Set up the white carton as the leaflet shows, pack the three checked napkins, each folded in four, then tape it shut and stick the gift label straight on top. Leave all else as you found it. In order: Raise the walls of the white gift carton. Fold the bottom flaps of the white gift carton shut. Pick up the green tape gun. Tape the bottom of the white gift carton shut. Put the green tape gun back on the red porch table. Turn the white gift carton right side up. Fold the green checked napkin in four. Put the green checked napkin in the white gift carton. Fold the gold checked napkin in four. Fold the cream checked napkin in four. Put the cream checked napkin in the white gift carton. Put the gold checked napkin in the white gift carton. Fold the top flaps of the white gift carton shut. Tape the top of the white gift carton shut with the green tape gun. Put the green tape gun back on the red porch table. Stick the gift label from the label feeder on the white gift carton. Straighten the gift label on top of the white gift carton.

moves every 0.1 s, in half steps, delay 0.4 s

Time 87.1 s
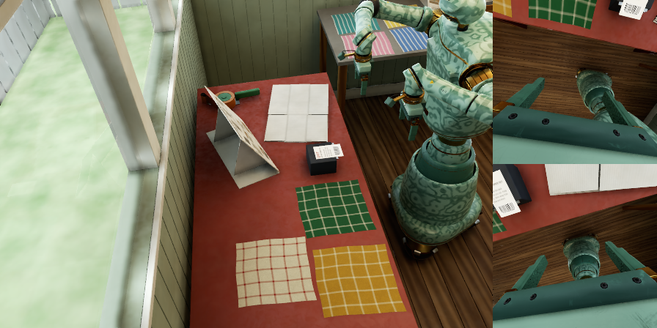C544 R596773643500600500498500600110e614719714 L620763558499600499498501600110e674717510

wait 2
B503498500
B505497500
R498500501 B507496500
L500500500 B510494500
B513492501
B515491501
B516490500
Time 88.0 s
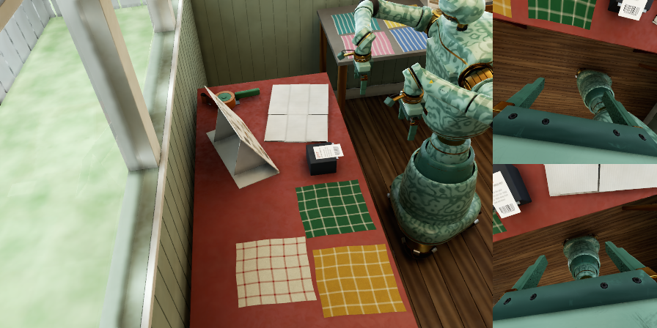C544 R595773644500600500498500600110e613719715 L619763558499600500498500600110e673717511

B518489500
B520488500
B522487500
B524486501
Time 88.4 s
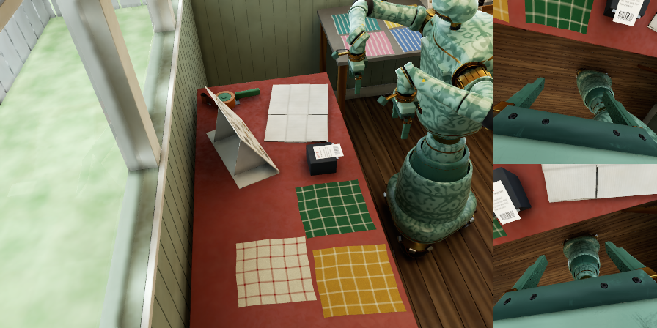C544 R589773647500600500498500600110e608719717 L613763561499600500498500600110e667717514

B525485501
L502498501 B526485501
R501500502 B526485500
B526484500
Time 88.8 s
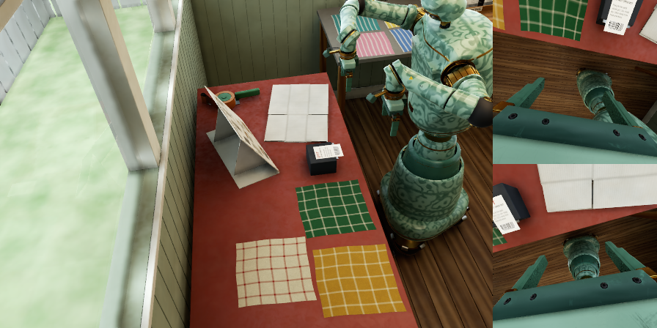C544 R581773652500600500498500600110e599719723 L604763566499600500498500600110e658717519

B527484501
B528483501
B527484500
B526484500
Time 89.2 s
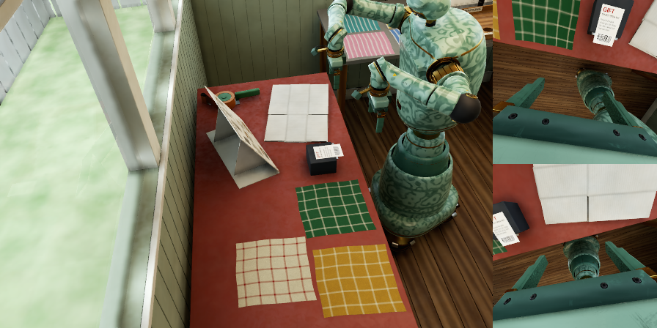C544 R569773658500600500498500600110e587719729 L593763573499600500498500600110e647717525

B526484501
B525485501
B524486500
B522487500
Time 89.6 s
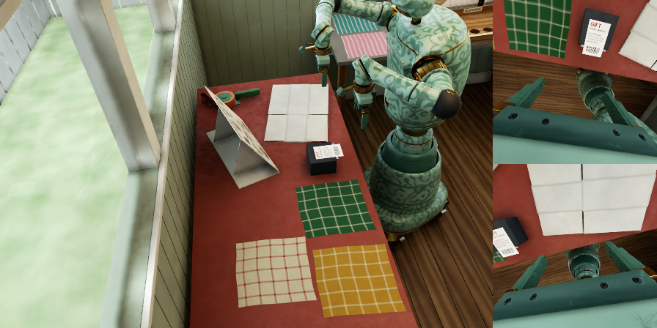C544 R557773665500600500497500600110e575719736 L581763580499600499498501600110e635717532

B521488501
B519488501
B517489500
B515491500
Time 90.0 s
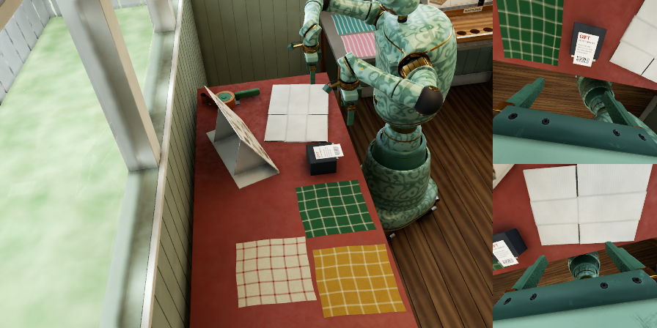C544 R545773672500600500497500600110e563719742 L570763586500600499497501600110e624717539

B513492500
B511494500
B509495500
B506496500
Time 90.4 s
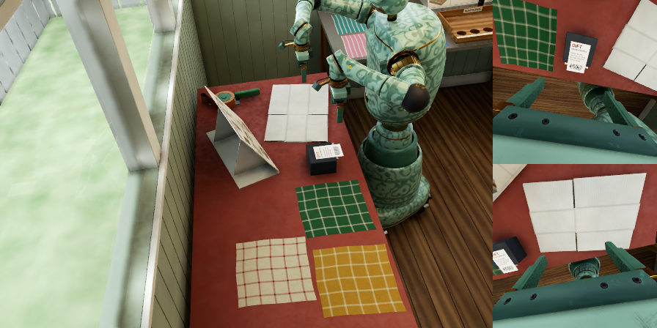C544 R537773677500600500497500600110e554719747 L561763591500600499497501600110e615717544

B504498500
hold
hold
hold
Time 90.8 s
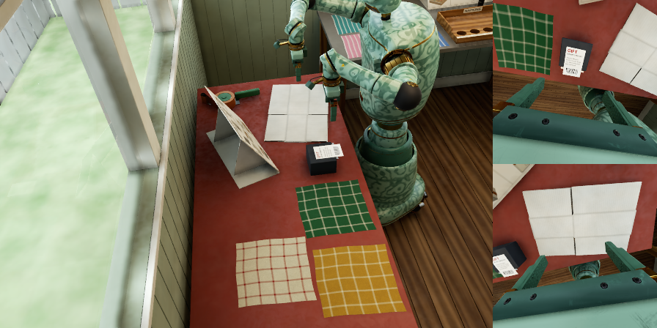C544 R532773679500600500497500600110e549719750 L556763593500600499497500600110e610717546

hold
hold
hold
R504500495496502499500
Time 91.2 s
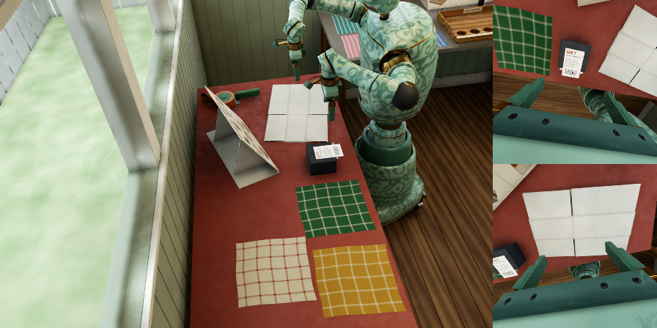C544 R531773680500600500497500600110e548719750 L555763594499600500497500600110e609717547

R507500490493506496500e499502502
R511500484488508492500e500502506
R515500477482512491500e499506510
R521500471477518485500e499510512
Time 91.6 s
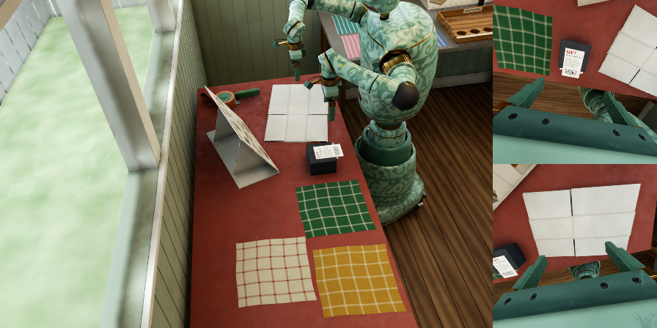C544 R531773679500600500497500600110e548719750 L555763594499600500497500600110e609717547

R522496465474522482500e498514514
R525490457469526479500e499512516
R531482450466532472500e500514521
R530472446462538464500e500518523
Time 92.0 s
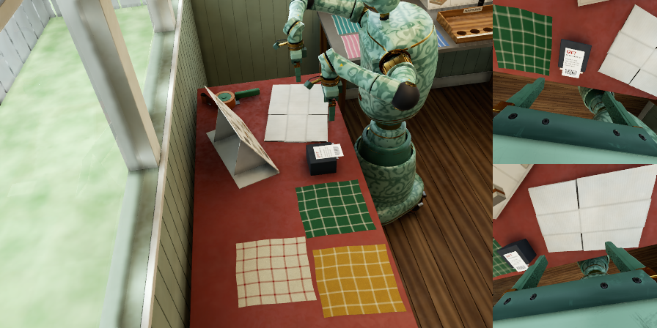C544 R534774675506599488506511599110e548719752 L555763594500600500497500600110e609717547

R527462443460544458500e501522527
R523448442458550451500e502522530
R514434444456552442500e503520528
R503420447455558433500e503524528
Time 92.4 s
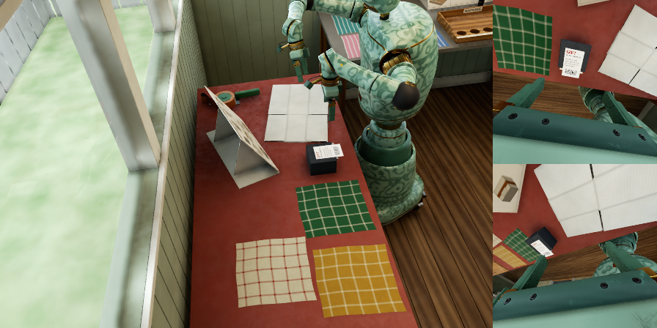C544 R540771665519591463531530590110e548722755 L555763594499600500497500600110e609717547

R484410454455562423500e505530535
R466404467456564415500e505530533
R445402482455564408500e507526533
R423408499454564400500e510528538
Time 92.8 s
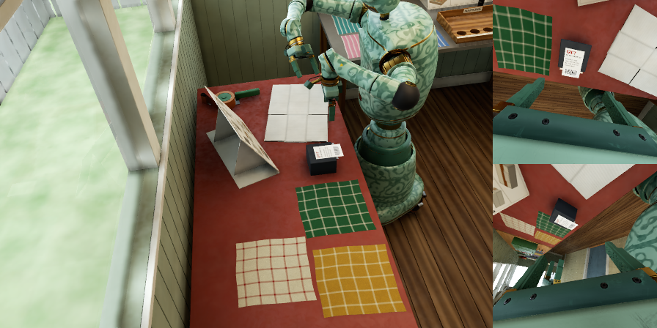C544 R543759652529564429574532559110e548726760 L555763594499600500497500600110e609717547

R403420520453564393500
R385440540454564389500
R377462559452562389500
R374490577452562389500
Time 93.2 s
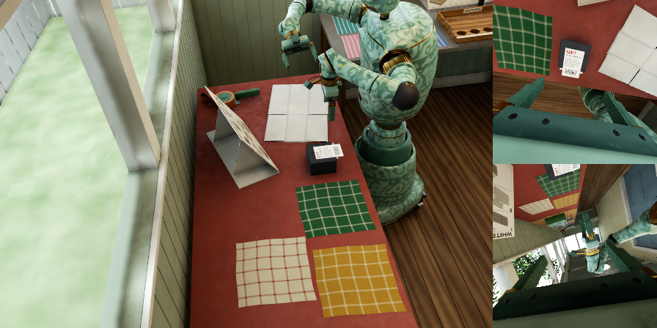C544 R534738646514520403598483511110e550731767 L555763594499600500497500600110e609717547

R378520592452562389500
R387546607450562390500
R402570620451564395500e519526535
R425586626454564400500e522518533
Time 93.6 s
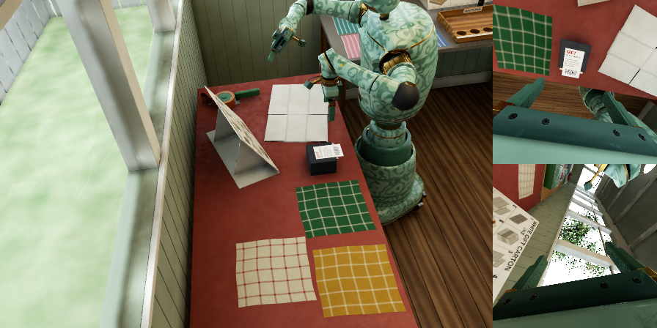C544 R508727656469492405550414492110e552737774 L555763594499600500497500600110e609717547

R449598629456564405500e524518534
R475602626459562411500
R497600622463560419500
R513594614469556427500
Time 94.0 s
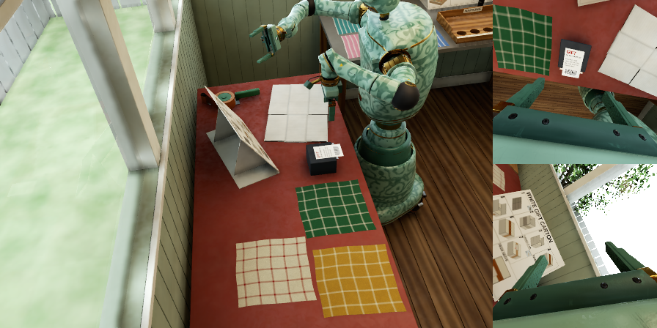C544 R485739680427505432473406522110e556742782 L555763594499600500497500600110e609717547

R529584602475552435500e525512530
R541574591479548442500e524514525
R548566580482544447500e525510524
R549554568486540454500e521506521
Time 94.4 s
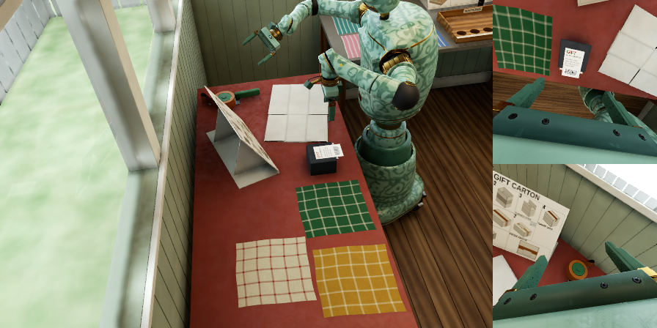C544 R481761707417542462444450566110e562746789 L555763594500600500497500600110e609717547

R548544559491534460500e518504518
R545536548493528467500e517502515
R540526541494524471500e515502513
R534520533496518478500e512502510
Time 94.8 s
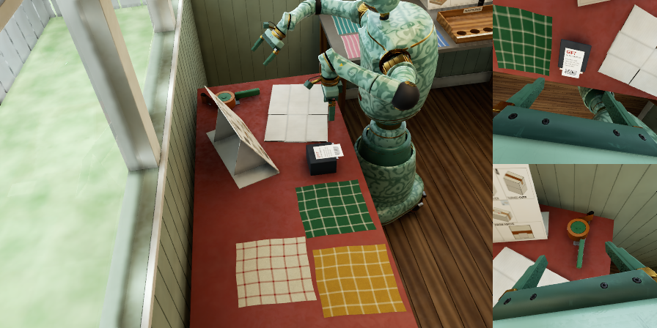C544 R490776726431570480458484589110e568748796 L555762594499600500497500600110e609717547

R525514522498514485500e507500506
R517508513499510489500e503500503
R508502508500504494500
hold
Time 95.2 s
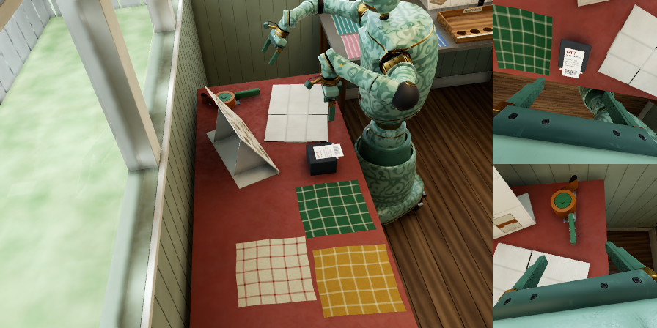C544 R500784736446583488475498597110e572749800 L555762594499600500497500600110e609717547

hold
hold
L478514521501502511500e483508501
L456530539500504523500e466518503
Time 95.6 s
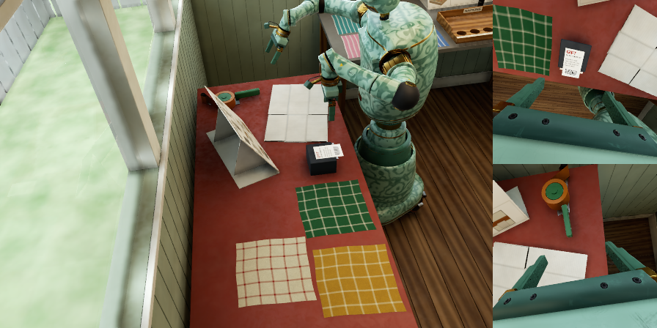C544 R502785739451587490480500598110e574750801 L555763594499600500497500600110e609717547

R500500500 L448534545501504527500e463516506
L445534547503504528500
L447534547503504528500
L447532547501504527500
L447532549500506529500
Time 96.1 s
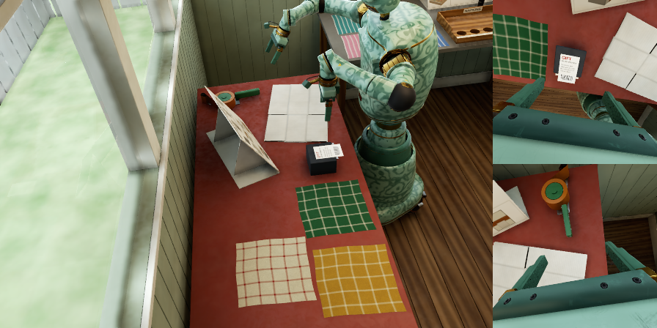C544 R502785739451587490480500598110e573749801 L550766598492600499499501600110e605719547

L447532547502504530500
L448530545503504528500
L447530547503506528500
L447530547502504530500
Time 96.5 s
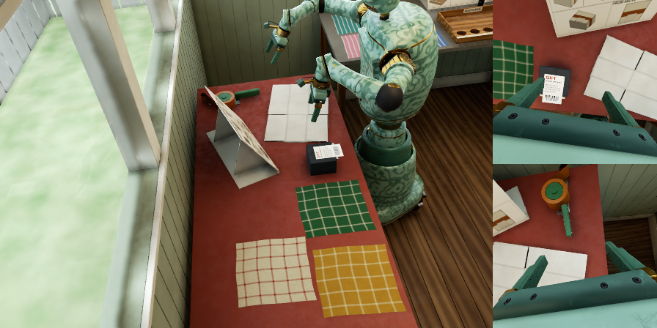C544 R502785739451587490480500598110e573749801 L538774609473596500501500600110e596719550

L452528545501504527500
L471516529501504517500
hold
L502498501
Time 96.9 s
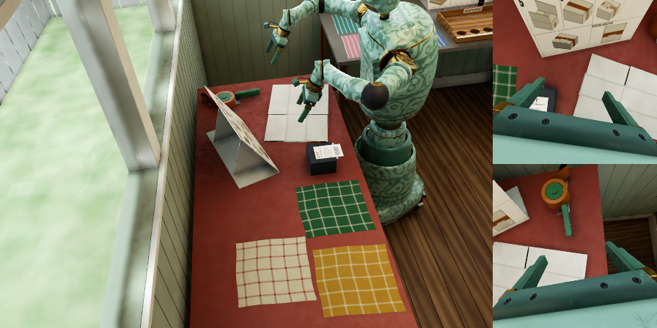C544 R502785739451587490480500598110e573749801 L526781619454589502505500600110e586721555

hold
hold
hold
R512506501501488498500 L502510501504502495494
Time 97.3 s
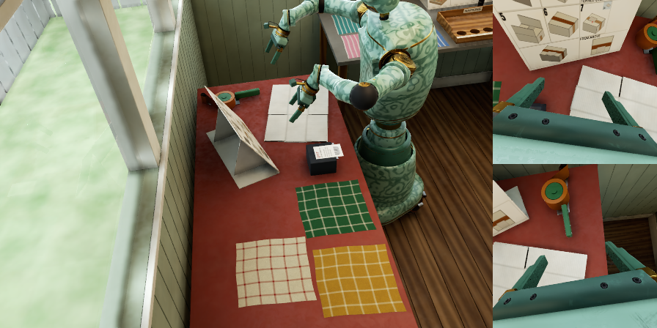C544 R502785739451587490480500598110e573749801 L519785625443582504507500600110e580723559

R522514504503474497496 L504520501507504491489
R524518505505468495500 L504522501507504490500
R524518505505468495497 L504520501507504490494
R524516503503468497500 L506522502507504490500
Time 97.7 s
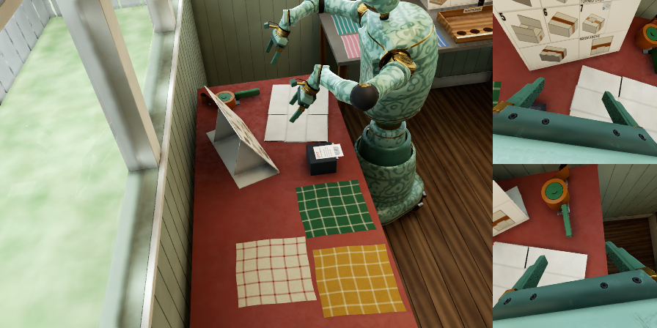C544 R503786739451587490479500598110e573749801 L520785625443582504507500600110e580723559

R526518503504468495500 L506522502510502488495
R526518505505468495500 L504522501510502488500
R524518505505470495496 L504522501507504490494
R524516505505470495500 L506522502507504490500
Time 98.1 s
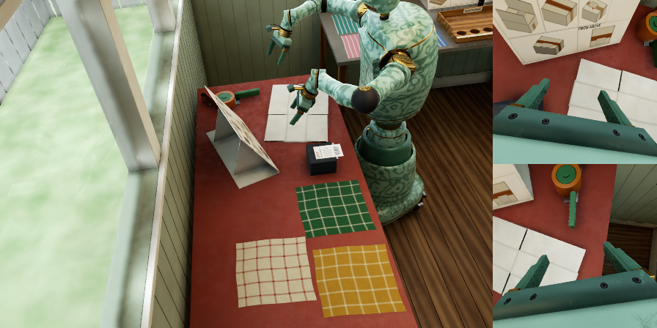C544 R508790740458589482456497590103e578751804 L520791626451586510510494599093e580726558

R525516507504468495500 L506522500508504488495
R525518507504468495500 L504520499508504488500
R524518505505470495495 L504520501507504490494
R526516505505470495500 L506522502507504490500
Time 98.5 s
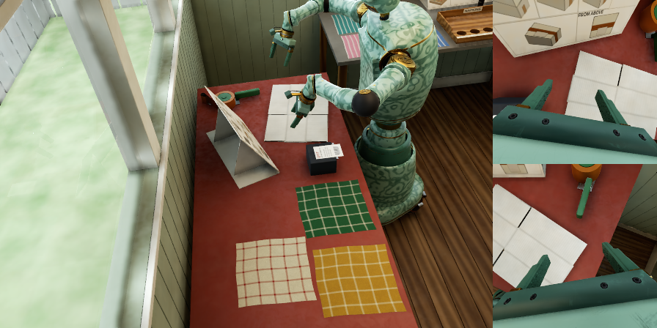C544 R513794741466591476436496577099e581752806 L521796626459589517511487598082e581729557

R526516505505470495500 L504522501507504490495
R525518507504470495500 L506522502507504490500e498506499
R525518507504468495496 L506520502508504488494e498506499
R525516507505468495500 L504520501508504488500e495508503
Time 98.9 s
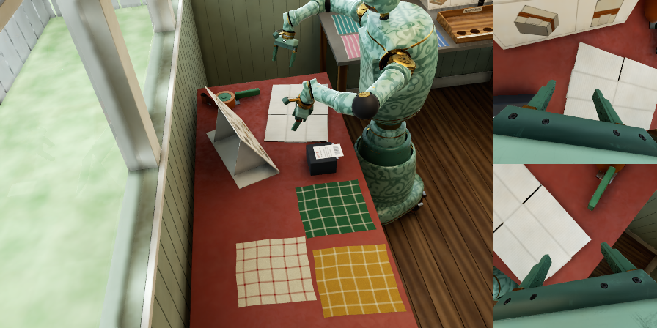C544 R519798742476593472419497559094e584753807 L522801626467592523513480597071e581731556

R526518505503472497495 L504522501509504490497
R522526502492480500500 L503524503511504491500
R519532497478490504496 L502524507512504489496
R519536497474494505500 L502524509513504489500
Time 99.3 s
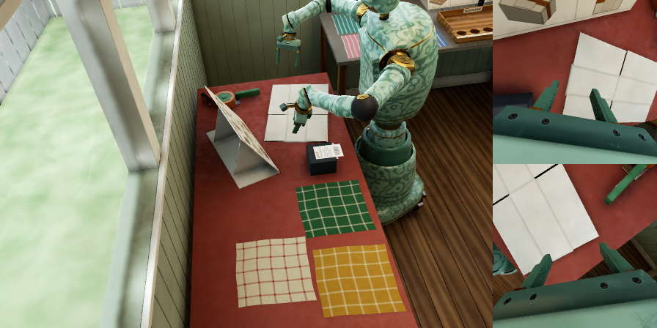C544 R524802744487595471407498537090e585753808 L523806626477593530514473595060e580733557

R519536497471496506496 L502526509513504489497
R519536497471496506500 L502526509513504489500
R519534499471496506495 L502524509515504490497
R519534499471496506500 L500524508515504490500
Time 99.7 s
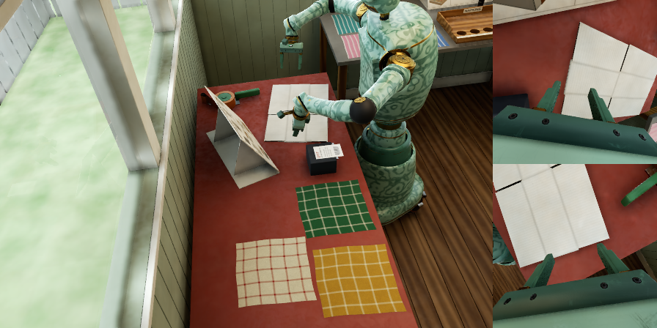C544 R529808744490591460403500524081e590755810 L523812627486591538514464592053e579737557

R519534497474494505496 L500524508513506489496
R519534497474494505500 L502526507514506487500
R519534499473496507496 L500526508513504489497
R519534499473494507500 L500524506513504489500
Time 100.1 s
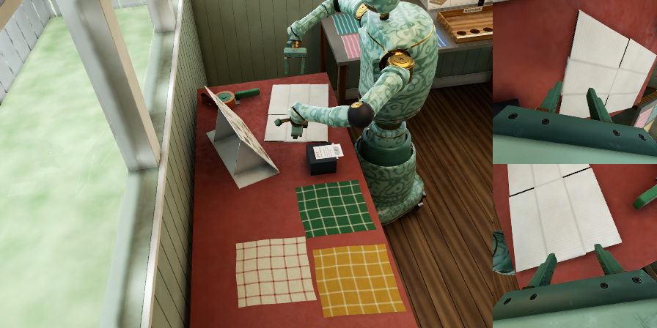C544 R533816743488580441402501521072e599757813 L524818629495587548514453587047e577742558

R519532499474494505500 L502522507513504489500
R511518499484498504500 L501514504508502494500
hold
hold
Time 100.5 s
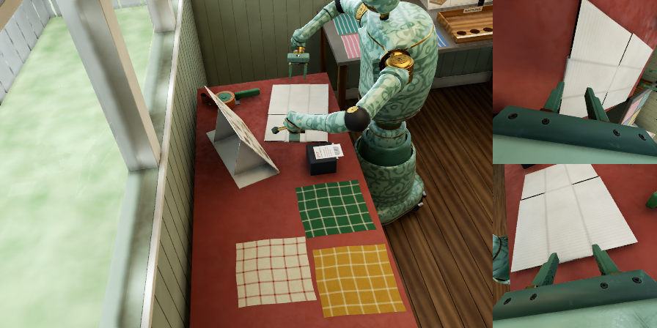C544 R538824742488565425401501517064e603759814 L524823631505582557512443581040e575749560

L502500501
R502500501
R502504499 L502504501
R505506497 L502506499
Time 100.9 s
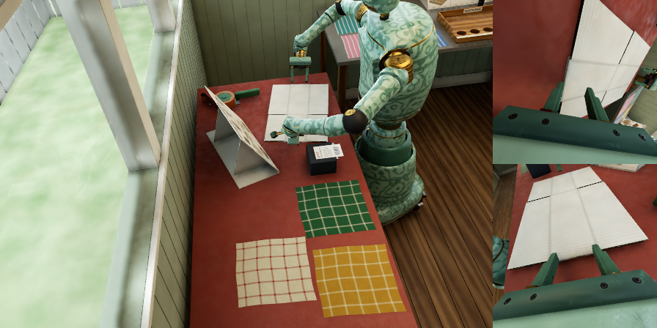C544 R540827742488557419401500515064e605763814 L524826632509579561511438578040e574753562

R507508498 L501508498
R507508498 L500508500
R503508497
R501506498 L500502500
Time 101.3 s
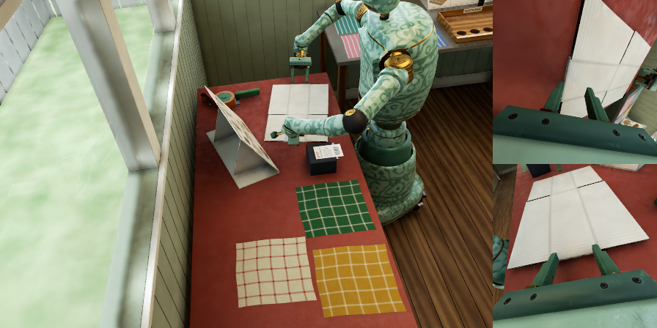C544 R540828742488557419401500515064e605763814 L524827632509579561511438578040e574753562

R502504501
R502504501
R500504500 L502500501
R500504500
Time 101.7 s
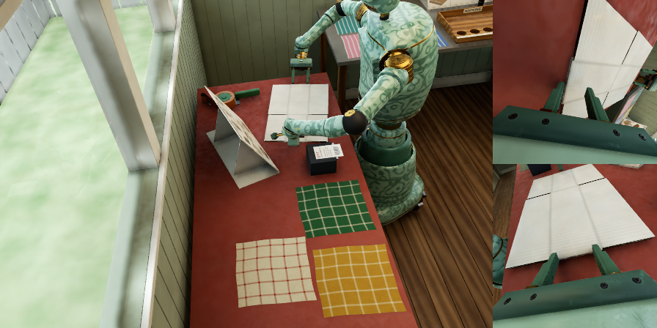C544 R541830741488557419401500515064e605764813 L524828632509579561511438578040e574754563

R500506500 L500502500
R500506500
R501504498
R500500500
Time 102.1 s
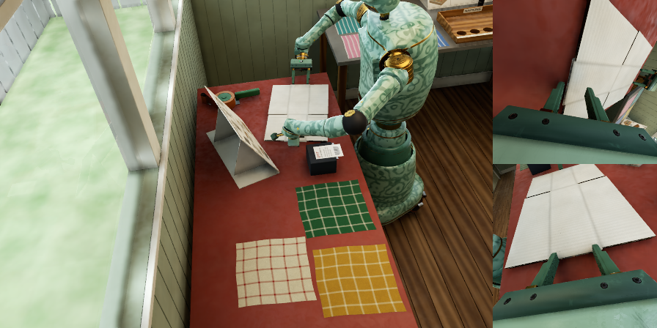C544 R541831741488557419401500515064e605764813 L524828632509579561511438578040e574754563

hold
hold
hold
hold
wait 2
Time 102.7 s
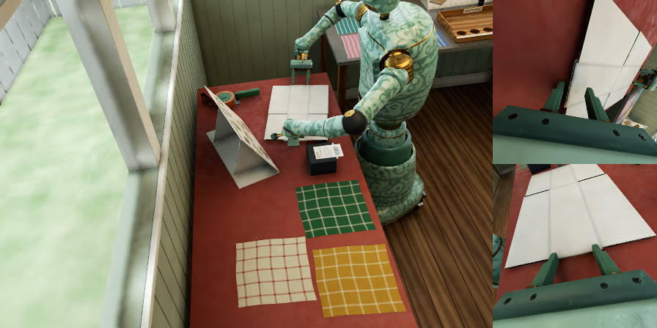C544 R541832742488557419401500515064e605765813 L524829632509579561511438578040e574754563

R501498498 L500500500
L500502500
L502504501
L502504501
L500504500
L500506500
L500500500
hold
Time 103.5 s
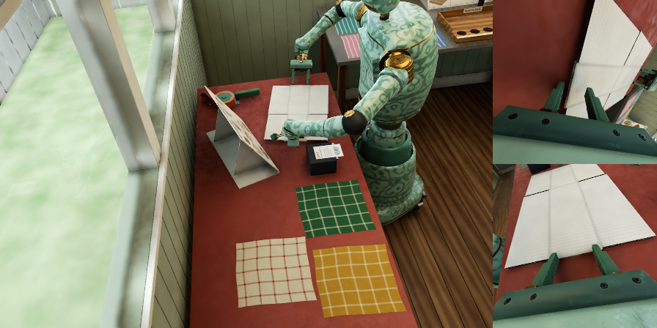C544 R541832741488557419401500515064e605765813 L524829632509579561511438578040e574754563

hold
hold
hold
hold
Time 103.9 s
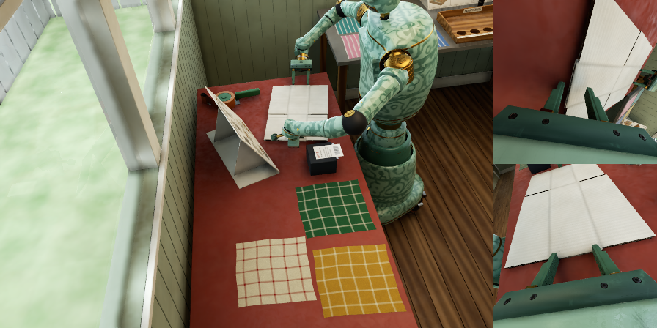C544 R541832741488557419401500515064e605765813 L524829632509579561511438578040e574755563

L500498500
L500496500
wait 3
L502500501
L501500502
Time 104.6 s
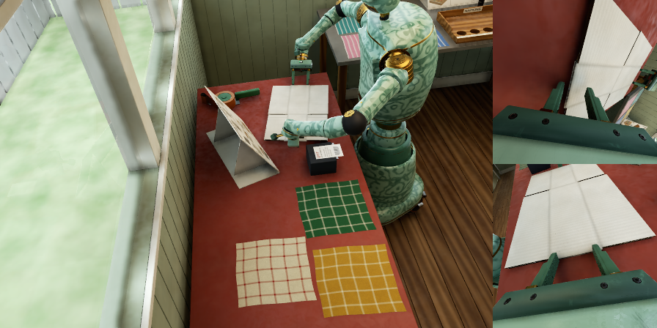C544 R541832741488557419401500515064e605765813 L524829632509579561511438578040e574754563

L503498505
L502498507
L500500506
L501500504
L501498504
L503498505
L503500505
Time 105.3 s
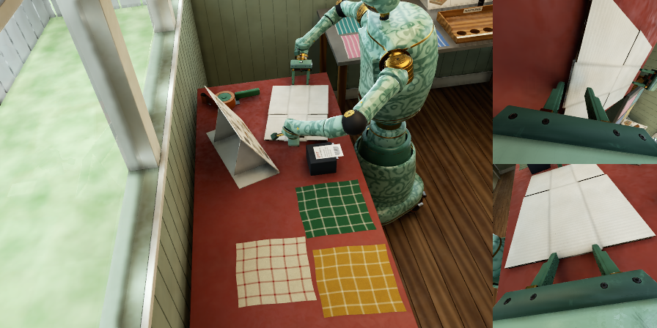C544 R541832741488557419401500515064e605765813 L524829633509579561511438578040e574754563

L501500504
L500500506
L502498507
L502498507
